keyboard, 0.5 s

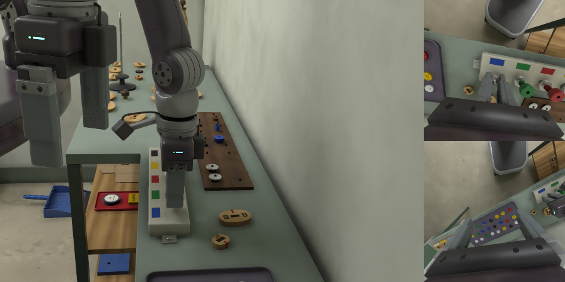R -137 178 422, 0 100 0, 20 0 98, 94. L -45 384 652, -1 100 1, -13 -1 99, 17. Base. Camera 442, 2 39 92, 100 -5 0

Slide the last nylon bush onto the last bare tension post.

L> f14 z15
